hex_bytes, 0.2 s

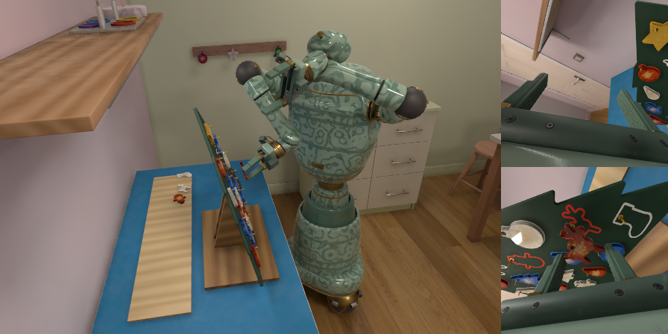R -37 660 1127, -80 45 -41, 17 81 56, 61. L 37 300 930, -72 16 -67, -11 94 34, 110. Base. Camera 862, -2 49 87, 100 4 0

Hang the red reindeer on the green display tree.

835802870800800800883800800800800800800000800800800
